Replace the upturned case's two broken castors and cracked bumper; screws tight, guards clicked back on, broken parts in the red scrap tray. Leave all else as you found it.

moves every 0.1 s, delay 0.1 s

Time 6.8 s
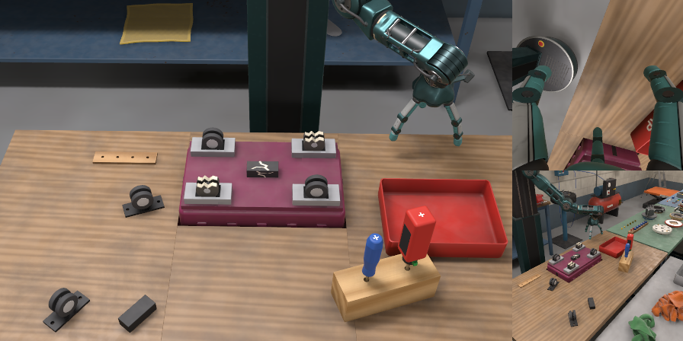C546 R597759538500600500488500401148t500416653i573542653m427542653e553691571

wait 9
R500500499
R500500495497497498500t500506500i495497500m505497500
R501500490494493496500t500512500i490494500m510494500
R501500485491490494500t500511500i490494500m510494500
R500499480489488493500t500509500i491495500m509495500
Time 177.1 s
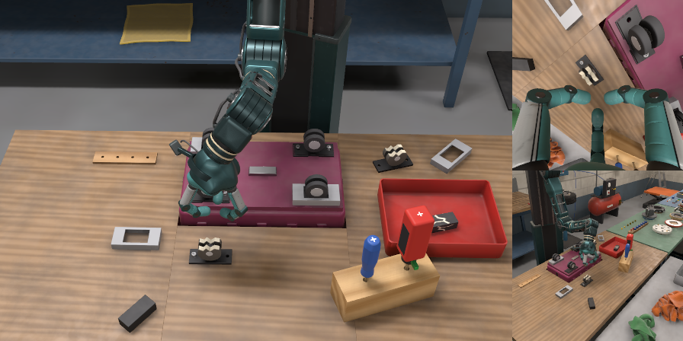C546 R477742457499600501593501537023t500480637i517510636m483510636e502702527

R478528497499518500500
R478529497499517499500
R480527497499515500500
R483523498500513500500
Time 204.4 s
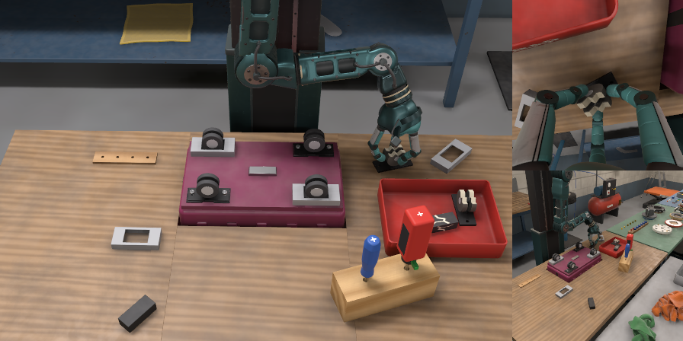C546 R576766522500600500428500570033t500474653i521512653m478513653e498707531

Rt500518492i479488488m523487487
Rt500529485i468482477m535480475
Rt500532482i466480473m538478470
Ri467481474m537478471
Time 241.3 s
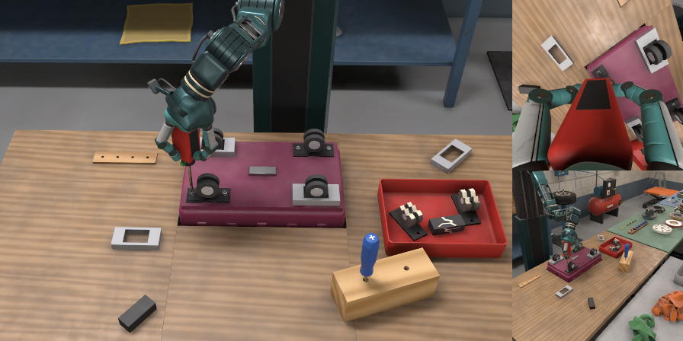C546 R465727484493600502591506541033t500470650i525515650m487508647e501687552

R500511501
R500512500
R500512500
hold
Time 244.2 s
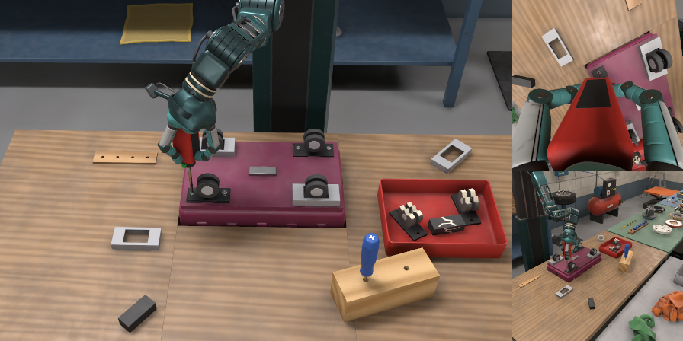C546 R466728484492600502585506553032t500470651i525514650m488507647e501689554

R500492501500500500500
R501490501
R501491500
R500494500
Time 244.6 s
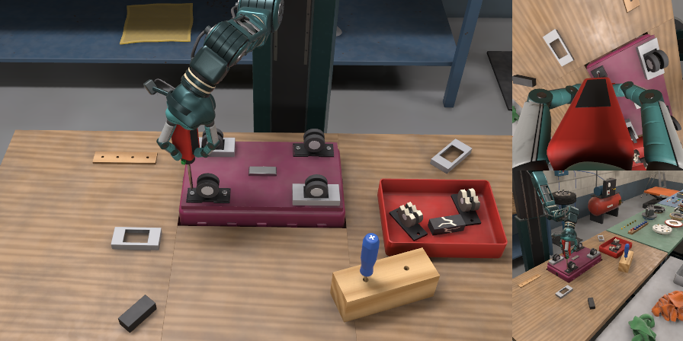C546 R466725485492600502585505553032t500470651i525514650m488507647e500689554

hold
R500499500
hold
R501497500
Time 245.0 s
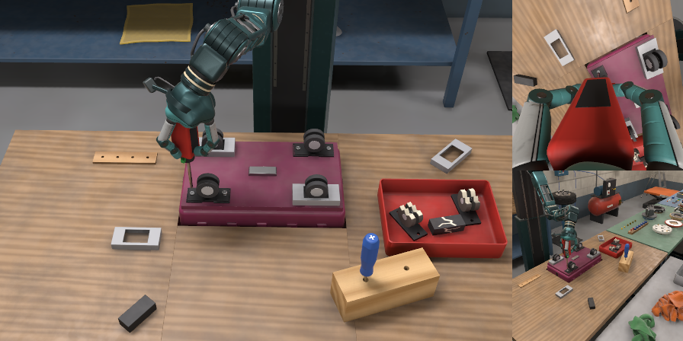C546 R466724484493600502585505553032t500470651i525514650m488507647e500689554

R500487500500502500500
R501475500500505500500
R508467499500511501500
R518466499500516501500
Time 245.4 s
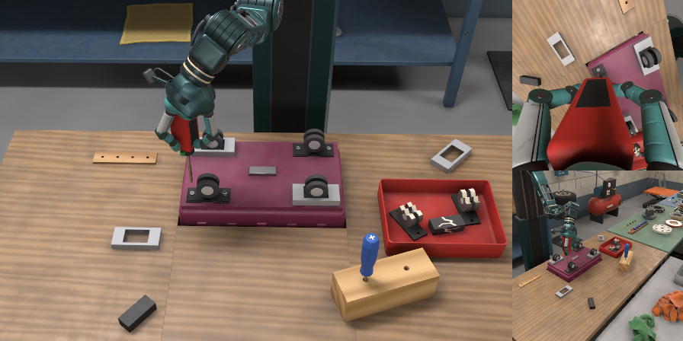C546 R466718484493600502587505548032t500470651i525514650m488507647e500687552

R532480497500518501500
R542500497500519500500
R535520498501516500500
R520529498501512501500
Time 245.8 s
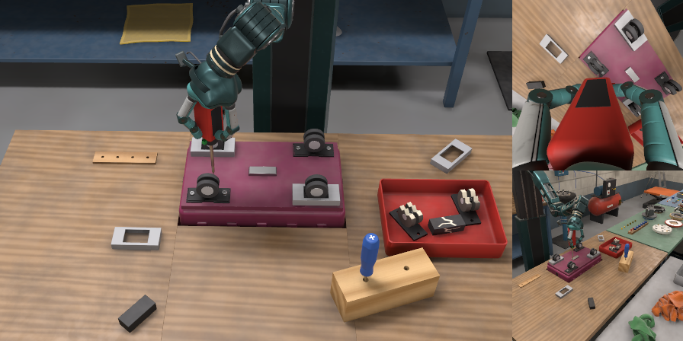C546 R480713483493600503597506524032t500470651i525514650m488507647e506683546

R507528500501507500500
R500520500
R498510501
hold
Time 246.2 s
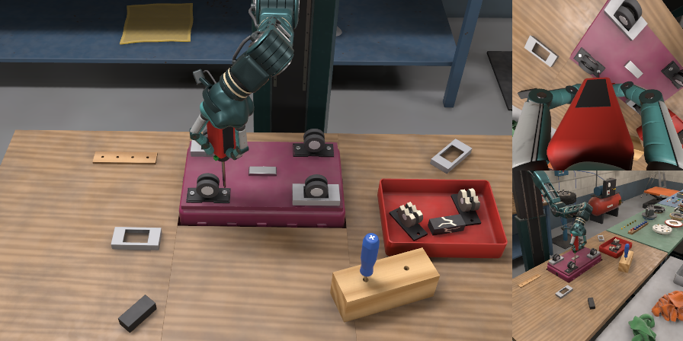C546 R483724483493600505599506515032t500470651i525514650m488507647e509684546

hold
R501499500
hold
hold
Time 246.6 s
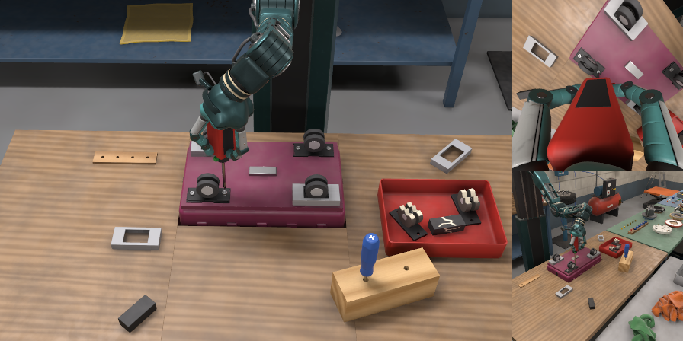C546 R483724483493600505599506515032t500470651i525514650m488507647e509684547

hold
hold
hold
R500500500
R500503500
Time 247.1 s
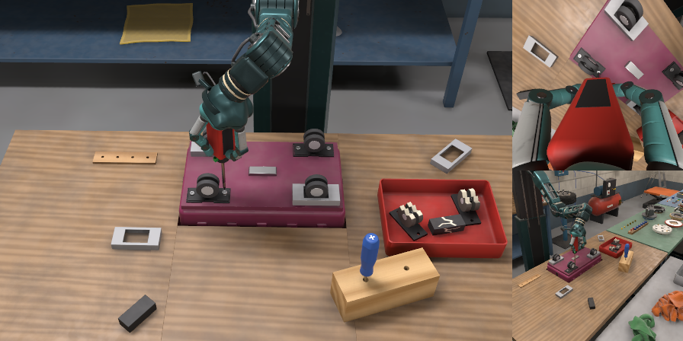C546 R483724483493600505599506515032t500470651i525514650m488507647e509684547

R499504500
R500504500
R500504500
R501506501
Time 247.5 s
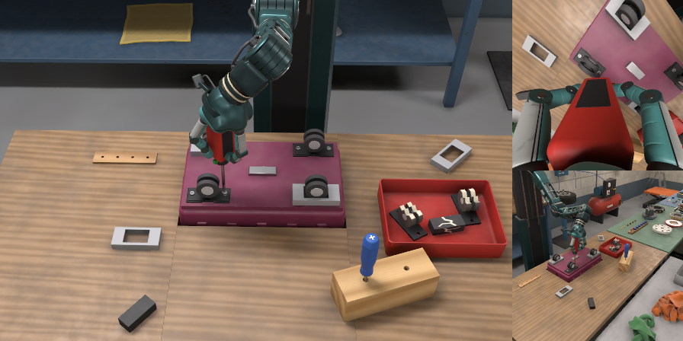C546 R482726483493600505599506515032t500470651i525514650m488507647e509684547

R500507501
R500508501
R500510500
hold
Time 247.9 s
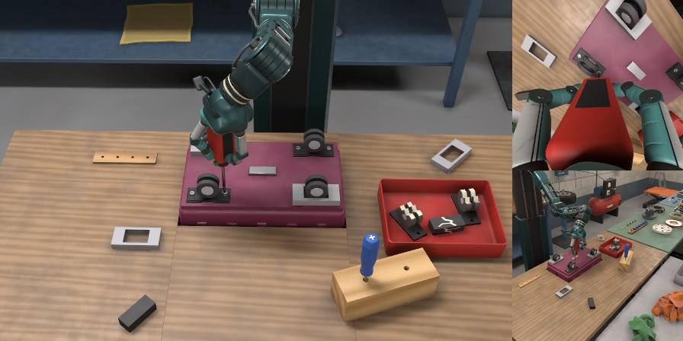C546 R483727483493600504599507515032t500470650i525515650m488507647e509684547

R499511500
hold
R500511501
R500512501
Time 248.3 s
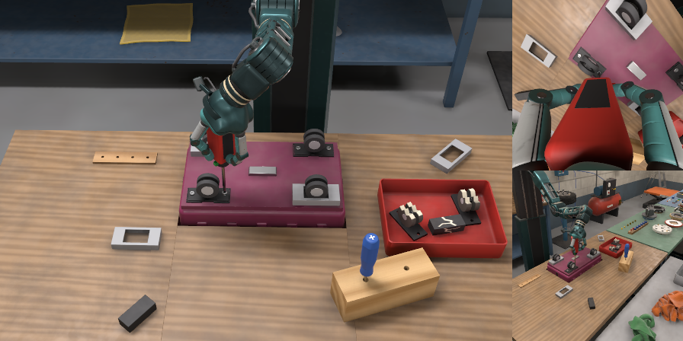C546 R483727483493600505599507515032t500470650i525515650m488507647e509684547

hold
R499512501
hold
hold
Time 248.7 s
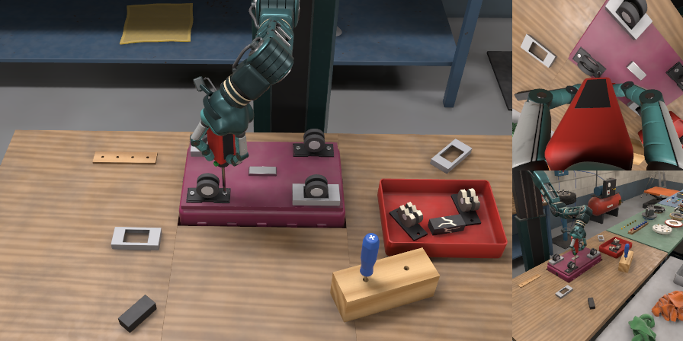C546 R483727483492600505599507516032t500470650i525515650m488507647e509684547

R499512501
hold
R500512501
hold
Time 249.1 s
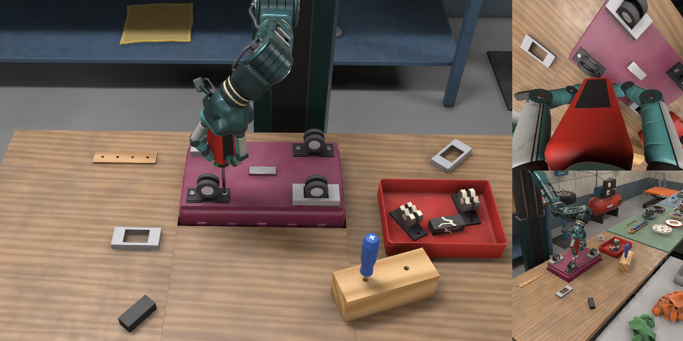C546 R483728483493600505599507516032t500470650i525515650m488507647e509684547

hold
hold
hold
hold
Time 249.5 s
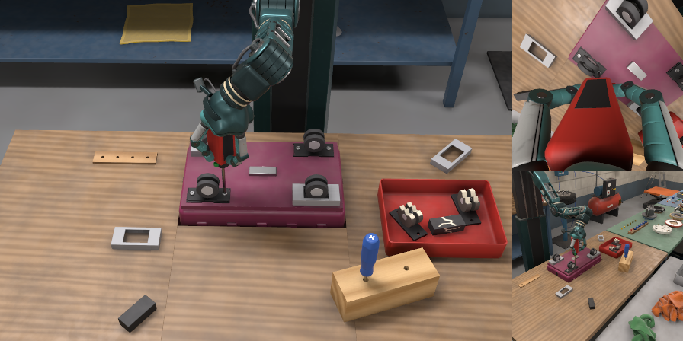C546 R483728483493600505599507516032t500470650i525515650m488507647e509684547

hold
hold
hold
hold
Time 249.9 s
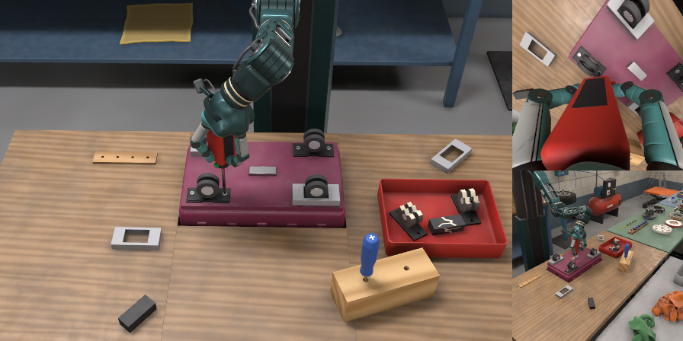C546 R483728482492600504598507517031t500469651i525514650m489506647e509684547

hold
hold
R499507502501495500500t500546470i451472456m538478460
R500504503501489500500
R500501503500491500500
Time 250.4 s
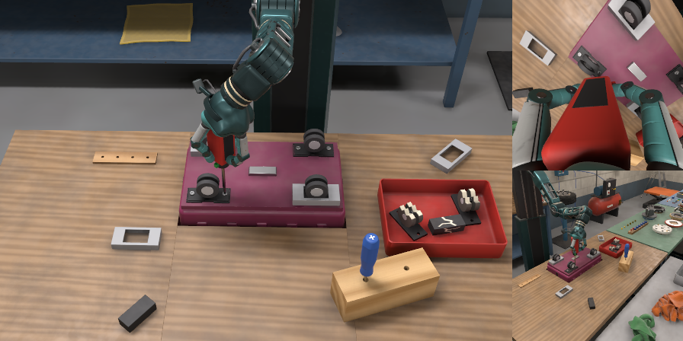C546 R483728483492600504597507521031t500470650i525514650m489506647e509685548

R499498502
R499494501
R499491501
R500490500
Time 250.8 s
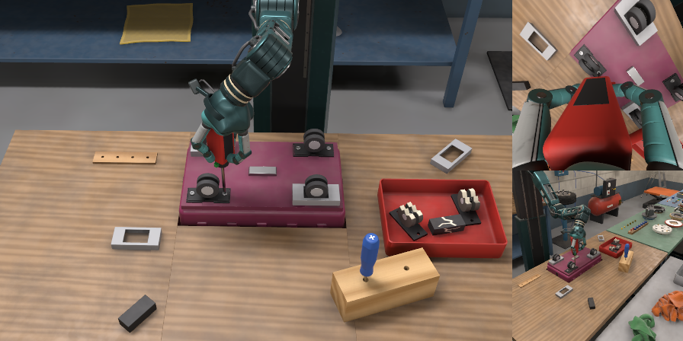C546 R483727483492600504595506529031t500469651i525514650m489506647e509687550

R501492500
R501495500
R500497500
hold
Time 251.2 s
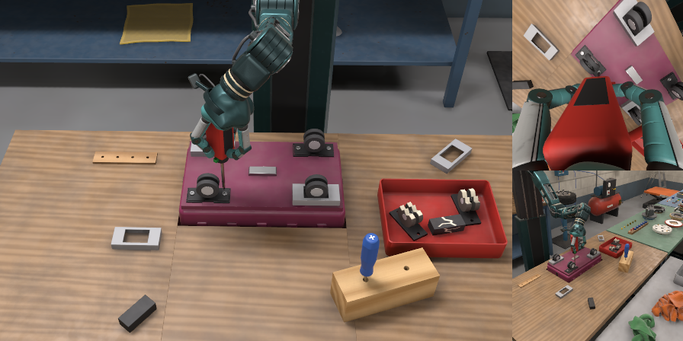C546 R483725483492600504596507529031t500469651i525514650m489506647e509686550

hold
R507492502500498500500
R517486504500496500500
R534485506500492500500
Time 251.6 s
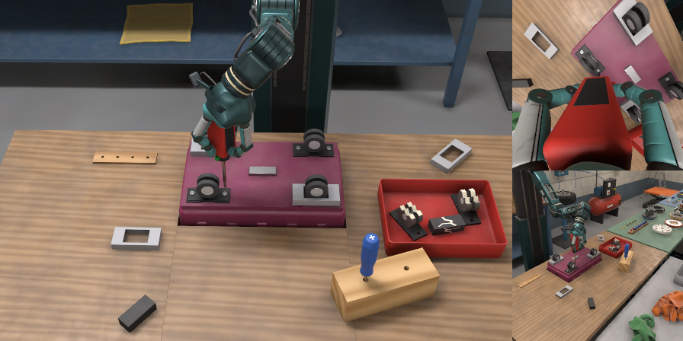C546 R485722483492600503595506531031t500469651i525514650m489506647e510686550

R548489508500488501500
R556491510500485501500
R557490510500485500500
R556491510501485500500i452471455m537478460
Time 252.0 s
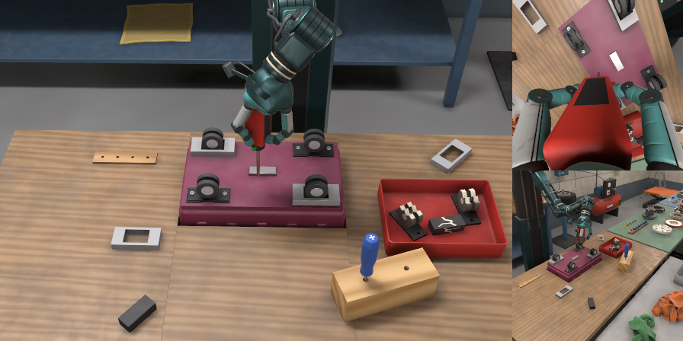C546 R505718487491600501588508547031t500470651i525514650m489506647e518689553

R555491510501485500500i452471455
R555494510500485500500i452471455
R556496510500485499500i452471455
R556499510500485499500i452471455
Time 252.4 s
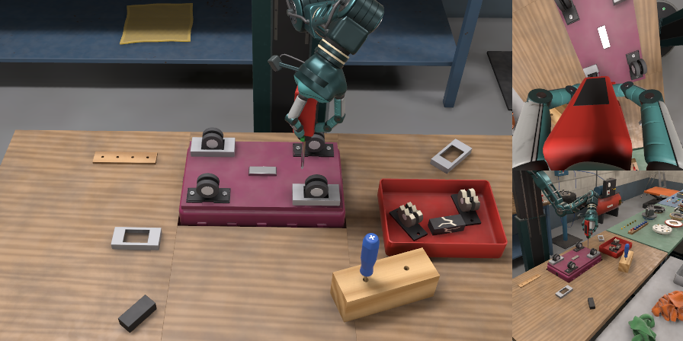C546 R528715491490600499575508565031t500470651i525514650m489506647e528691557

R556500509500486500500i452471455
R556502509500486500500i452471455
R556503509500485500500i452470455
R555504510500485499500i452470455
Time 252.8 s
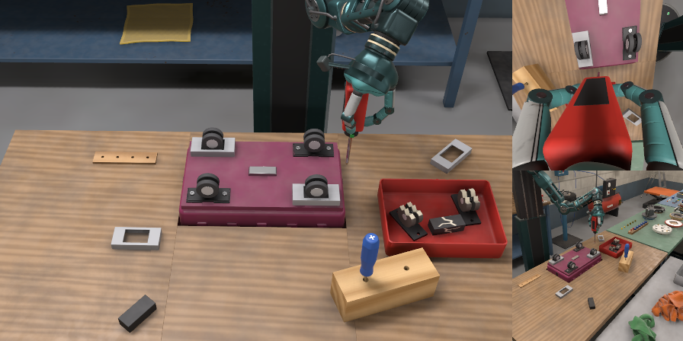C546 R552716495490600497560508580031t500470651i525514650m489506647e538690561

R553503509500486499500i452470455
R543502508500489500500i452470455
R531501506500492500500i452470455m537478460
R516501503i452470455m537478460
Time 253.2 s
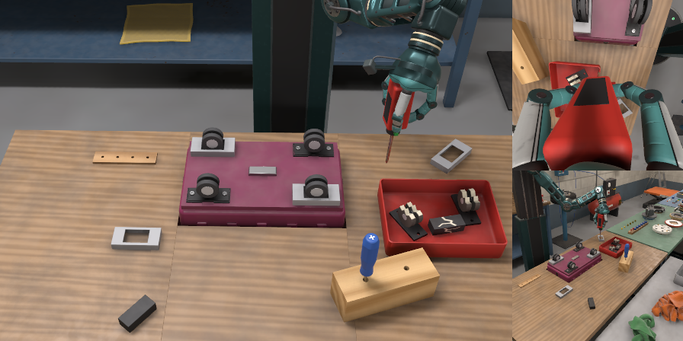C546 R573718498491599496544508590031t500470651i525514650m489506647e547688563

R505499500500498499500i452470455m537478460
R499499500i452470455m537478460
Ri452470455m537478460
Ri452470455m537478461
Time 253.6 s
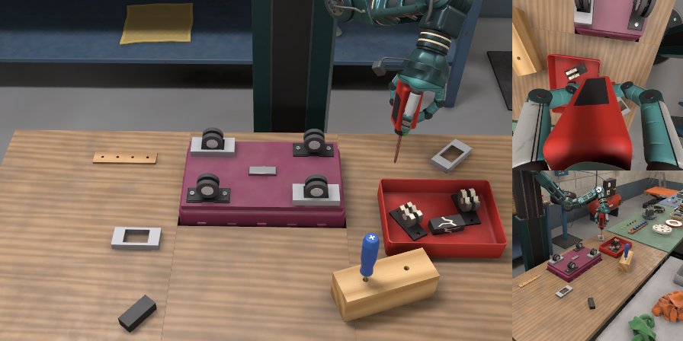C546 R575718499492600496541507591031t500470651i525514650m489506647e549688564

Ri452470455m537478461
Ri452470455m537478461 B503500501
Ri453470455m537478461 B511500502
Ri453470455m537478461 B524500504
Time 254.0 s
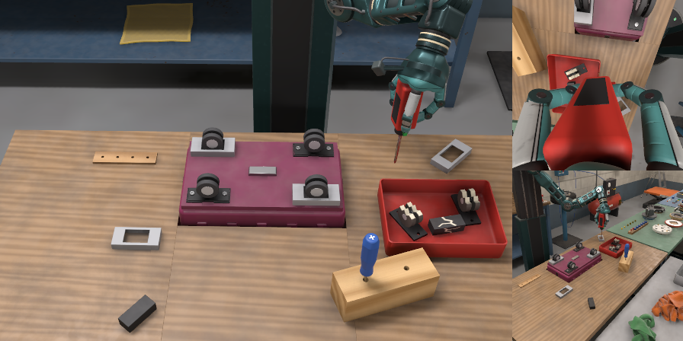C546 R575718498492600496541507591031t500470651i525514650m489506647e548688563

Ri453470455m537478461 B537500507
Ri453470455m537477461 B548500509
Ri453470455m537477461 B556501511
Ri453470455m536477461 B561501512
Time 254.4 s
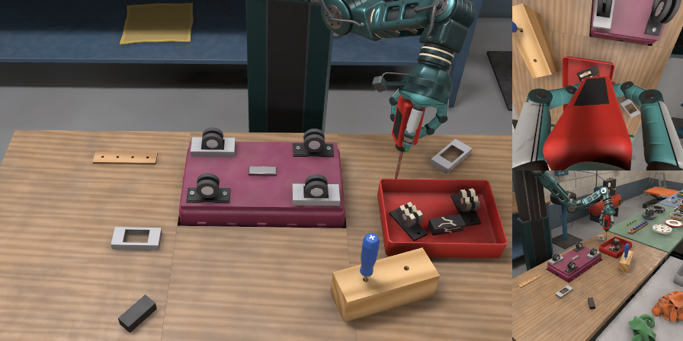C546 R574718483492600495539508592031t500470651i525514650m489506647e546688550

Ri453470455m536477460 B565501511
Ri453470455m536477460 B566501510
Ri453469455m536477461 B564501511
Ri453469455m536477461 B559501510
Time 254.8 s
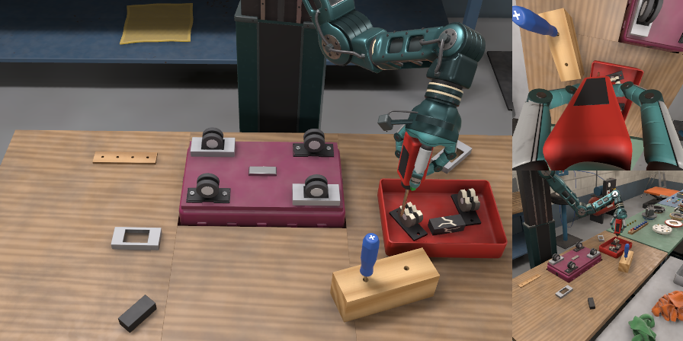C546 R573718458492600495536507593031t500470651i525514650m489506647e543688525

Ri453469455m536477461 B553500508
Ri453469455m536477461 B544500506
Ri453469455m536477461 B532500506
Ri453469455m536477461 B520500505
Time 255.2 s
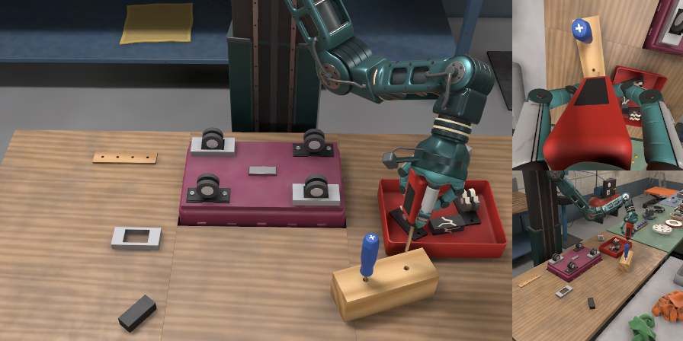C546 R572718438492600496534507594031t500470651i525514650m489506647e541688503

Ri453469455m536477461
Ri453469455m536477461
Ri453469455m536477461
Ri453469455m536477461
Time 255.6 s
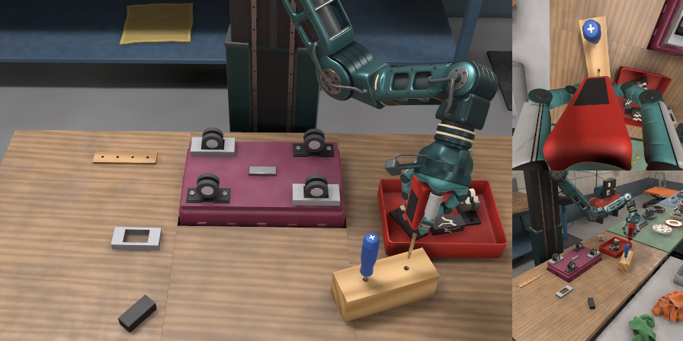C546 R573718436492600495533507594031t500470651i525514650m489506647e540688498

Ri453469455m536477461
Ri453469455m536477461
Ri453469455m536477461
Rt500547470i453469455m536477461
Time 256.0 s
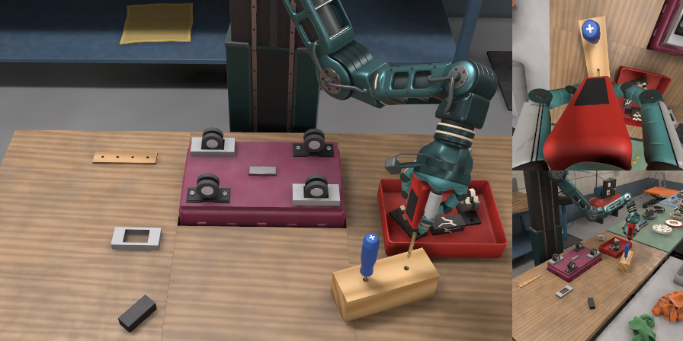C546 R573718436492600495533507594031t500470651i525514650m489506647e540688499

Ri453469455m536477462
Ri453469455m536477462
Ri453469455m536477461
R500502499i453469455m536477462
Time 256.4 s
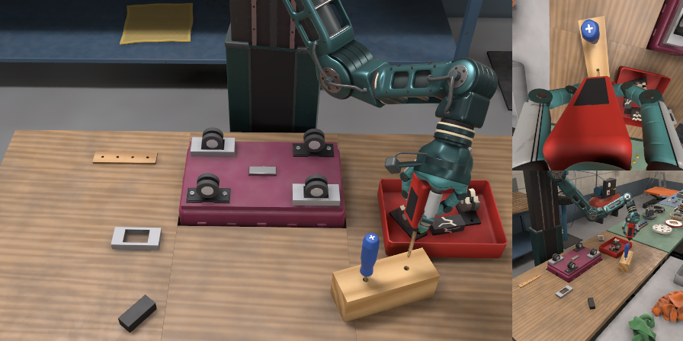C546 R573718436492600495533507594031t500470651i525514650m489506647e540688498

R500506498i453469455m536477462
R499509499i453469455m536477462
R499508500t500547469i453469455m536477462
R500505501i453469455m536477462
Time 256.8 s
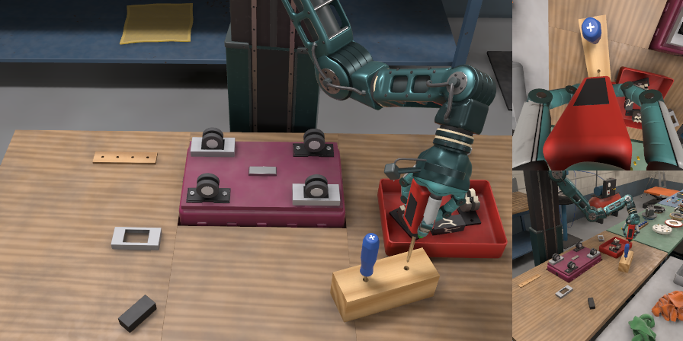C546 R573721435492600495533507594031t500470651i525514650m489506647e540688499

R500502500i453469455m536477462
Ri453469455m536477462
Ri453469455m536477462
Ri453469455m536477462
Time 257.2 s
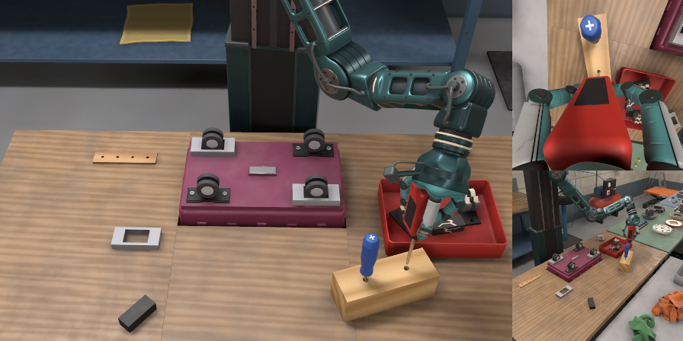C546 R573722435492600495533507594031t500470651i525514650m489506647e540689499

Ri453469455m536477462
Ri453469455m536477462
Ri453469455m536477462
Ri453469455m535477462
Ri453469455m535477462
Ri453469455m535477462
R500502500i453469455m535477463
R501509500i453469455m535477463
R501515501i453469455m535477463
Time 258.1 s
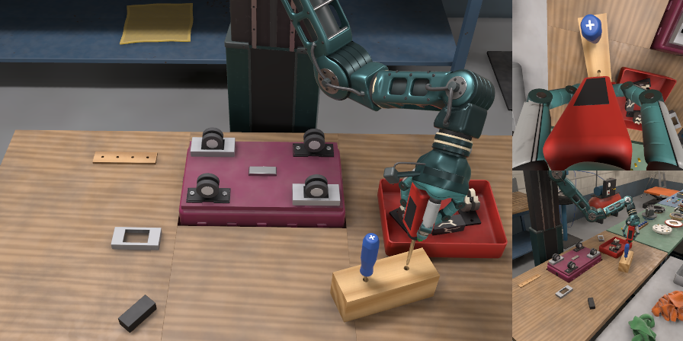C546 R573723435492600495533507594031t500470651i525514650m489506647e539689499

R500518501i453469455m535477463
R500522500i453468455m535477463
R500529500i453468455m535477463
R499528501i453468455m535477463
